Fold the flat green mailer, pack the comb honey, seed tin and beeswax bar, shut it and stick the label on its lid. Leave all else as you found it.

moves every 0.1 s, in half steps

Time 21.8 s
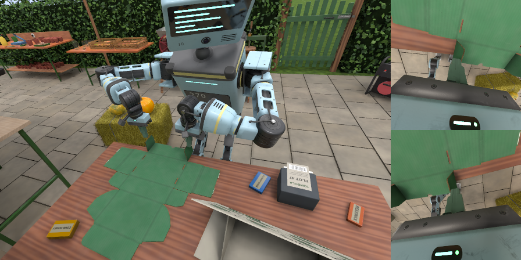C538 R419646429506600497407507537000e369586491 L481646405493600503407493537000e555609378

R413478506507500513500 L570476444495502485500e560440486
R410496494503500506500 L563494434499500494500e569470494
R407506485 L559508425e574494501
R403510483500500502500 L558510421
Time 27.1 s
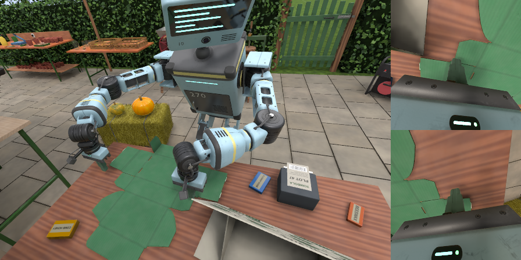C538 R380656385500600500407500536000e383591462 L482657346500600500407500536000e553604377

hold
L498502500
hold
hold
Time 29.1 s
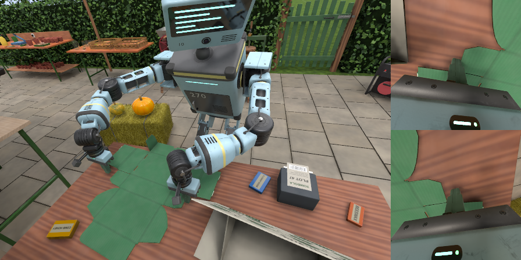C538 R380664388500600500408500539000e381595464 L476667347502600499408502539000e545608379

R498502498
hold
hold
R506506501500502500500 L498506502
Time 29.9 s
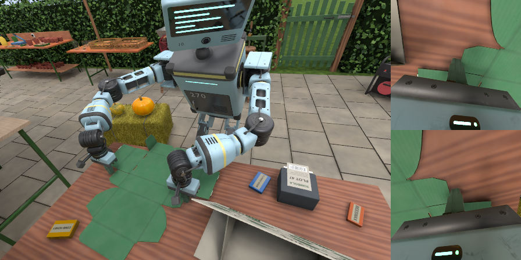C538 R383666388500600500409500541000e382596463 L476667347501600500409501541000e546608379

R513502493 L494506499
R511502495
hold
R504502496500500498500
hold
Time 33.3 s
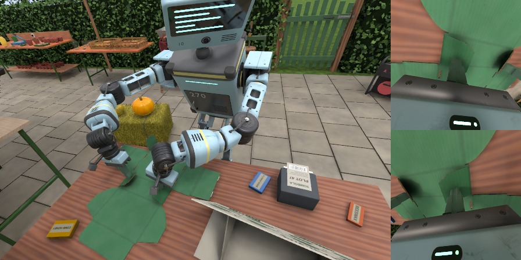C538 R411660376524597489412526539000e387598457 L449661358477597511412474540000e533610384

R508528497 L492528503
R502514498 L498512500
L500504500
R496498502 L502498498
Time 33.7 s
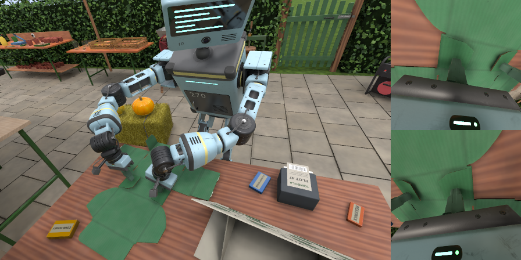C538 R412664375524597489412526539000e388599456 L448664359477597510412474540000e531611385

R487462505503500508500 L513464495497500492500e503472492
R473424511506500517500 L525426488493500485500e503446486
R456412520510500521500 L544412480490500479500
R439426526512500523510 L563424476490500477510
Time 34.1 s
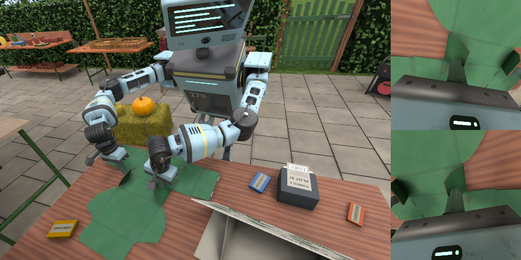C538 R406651378514599494410515540000e387591457 L454652356486599506410485540000e532602383

R437444524510500523507 L568442486488500479507
R450458517508500519507e500464502 L564456504488500483511
R471476505507500511500 L553472539489500491500
R493492491504500504516 L540484570488500499513
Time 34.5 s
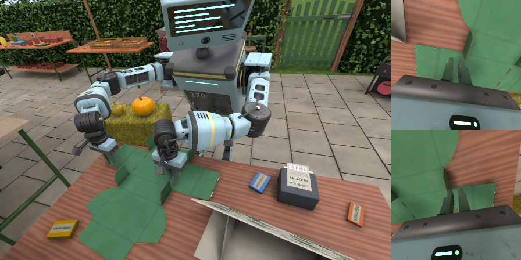C538 R395642381501600500409501541013e386584458 L467641358498600497409499541013e543597379

R503504486 L534494588488500503500e555504487
R508504483500500502510 L533494594487500505510e547500490
R508504483 L531494595489500505500e537500493
R510506483498500500510 L531496597489500505510e524504496
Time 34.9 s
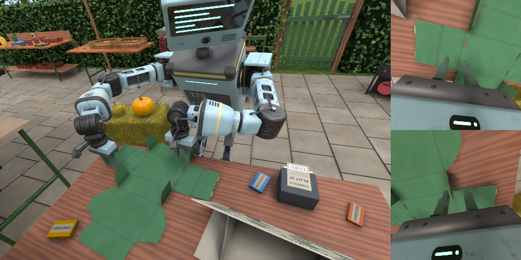C538 R397642378500600501409499541033e390584454 L474640377494599487409500541032e553597376

R508506483 L531496595489500505500e516500498
R507506485500500500500 L529498595487500505500
R507506489 L525504595481500508500
R505508492 L517512592479500510500e472480503
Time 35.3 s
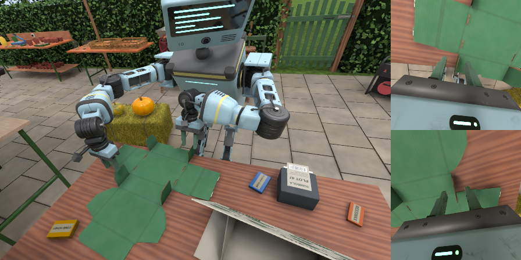C538 R398644375500600500409500541043e392585451 L481640398489596475409500541042e554598376

L508510559485500507500e476470502
R500502498500500500503 L502504520496500502503
hold
hold
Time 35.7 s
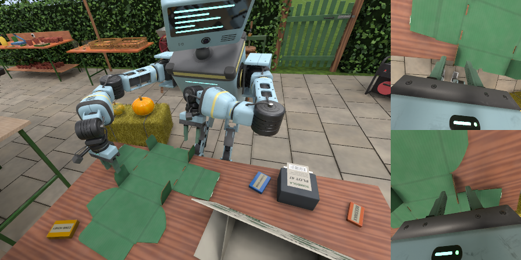C538 R399644374500600500409500541046e393586450 L482641405486594469409500541045e551594376

L500500500500500500500
hold
hold
hold
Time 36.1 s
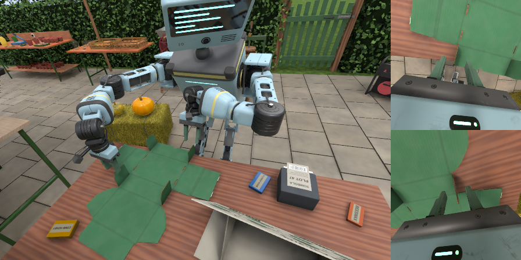C538 R399644374500600500409500541046e393586450 L482641405486594469409500541045e551594376

R502516500504500496495 L500518496492502503495
R504532500511502495490 L501536490483502508490
R504538498513504495500 L503542488479502510500
R506536499513502495495 L503540488479502510495
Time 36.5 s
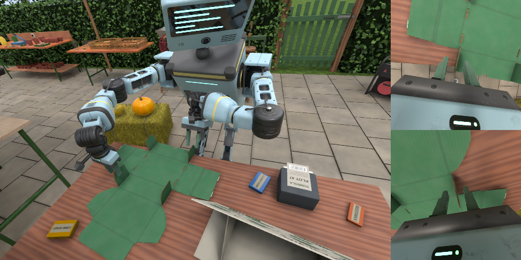C538 R399651374503600507410500543031e396589447 L482649403481588458409500542031e552597377

R506536501513502493500 L503540490479502510500
R504534500511502495485 L503538492481502508484
R504520498506502497500 L500522496487502505500
R502508498502502498484 L498508500496502502484e496498502
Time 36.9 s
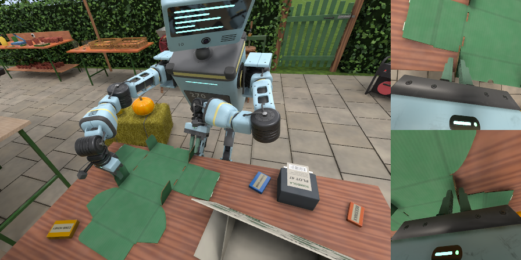C538 R400656374507599514410500544009e402594443 L483655402475582448410500544009e551602377

R502500498500500500500 L498500502
R500500500498500504500 L500502500502500498500
R498496504489500509500 L499498494515498491500
R499490508479498512500 L497494490528498485500
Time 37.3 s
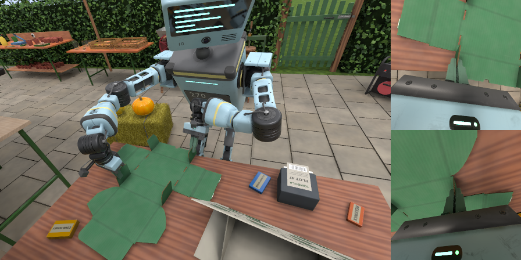C538 R401656374504600509410500544002e399593445 L481654401477586454410500544002e552601377

R499488512475498514500 L495490485532498483500
R501488512473500513500 L496490484534498481500
R501490512473498513500 L494492483534498481500
R503490512473498513500 L494492483534498483500e502490498
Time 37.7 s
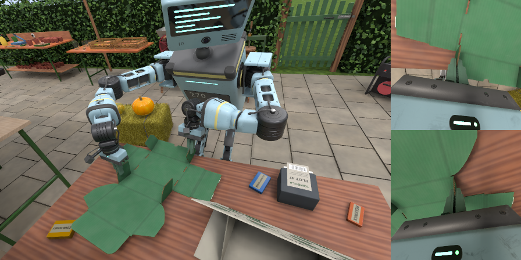C538 R402653376495599489410501544002e388589455 L480652398489597477410500544002e555599376

R503492514472498515500e466480543 L494494483534498483500
R505492515472498515500 L494494481534498483500
R504494516475498514500 L492496481534498483500
R504494516475498514500 L492498481534498483500
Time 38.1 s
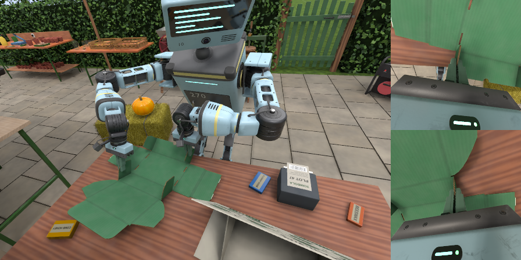C538 R404651379485594469411500545002e381586464 L478651394501600503410499544002e554599376

R504496516473498513500 L492498483532500483500
R504498516473498513500 L492500483532500483500
R504500516475498514500 L490502483532498483500
R507500515475498514500 L492504481532498483500
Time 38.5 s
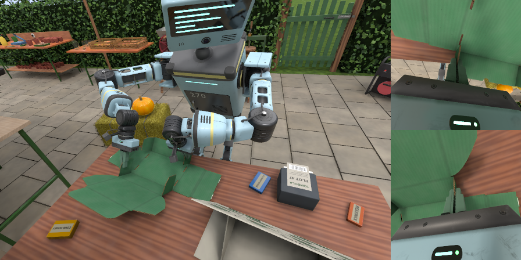C538 R405650382476584451410501544002e377586471 L476651391513595527410500544002e547602378

R506502517474498516500 L492506481532500483500
R507502515477498514500 L492506483530500485500
R503504510487498509500 L495504489519500490500
hold
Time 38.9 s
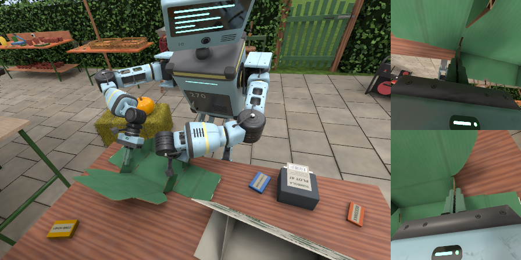C538 R406649384471574440410501544002e375589475 L475652388522587544410500544002e539605381

R500506502500500502500
hold
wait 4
L500498500
hold
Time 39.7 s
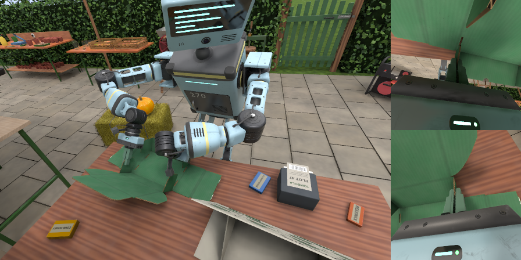C538 R406649385471574439410501544002e375589475 L475652388521588543410500544002e539605381

hold
hold
L497508490500500500504
L492518481498500502500
L488526479494498501500
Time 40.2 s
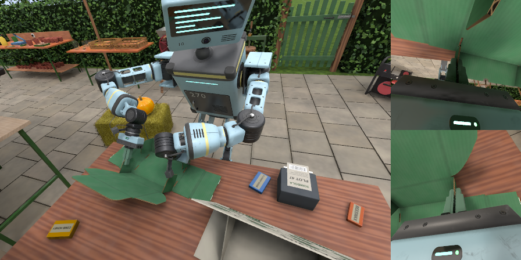C538 R406649385470574439411501545002e375589475 L475653387521587544410500544003e538605381

L488532477490498503500
L490536481487498507504e502502498
L490536483483498508500
L491536487479500512500
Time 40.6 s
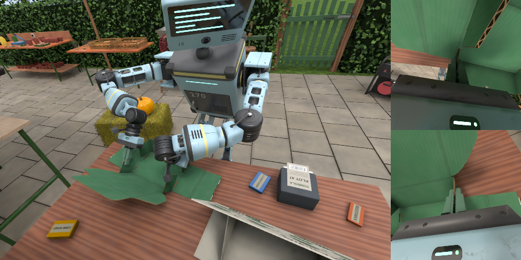C538 R406649385470574439411501545002e375589475 L473657382518591537410501543003e537604381

L493534489473500513500
L493532491470500515500
L495530491472500515500
L496524496483500510500
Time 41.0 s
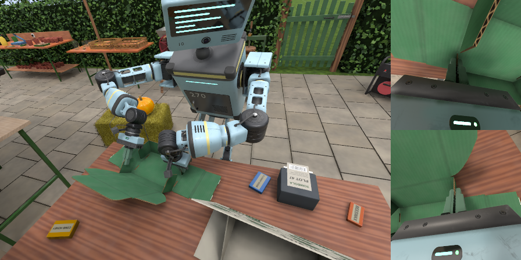C538 R406649385470574439411501545002e375589475 L471660379510598519410501544003e542604380

hold
hold
hold
R505510511498498504500
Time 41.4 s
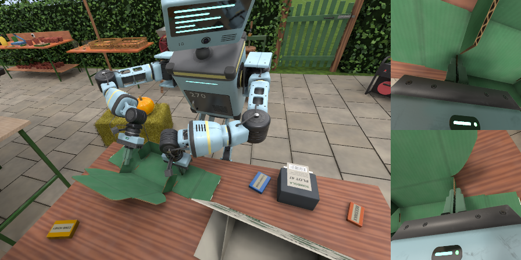C538 R406649385470574439411501545002e375589475 L471661379509598516410501544002e543604379

R510514521493498505500
R513520529496498504500
R515526532
R517534530
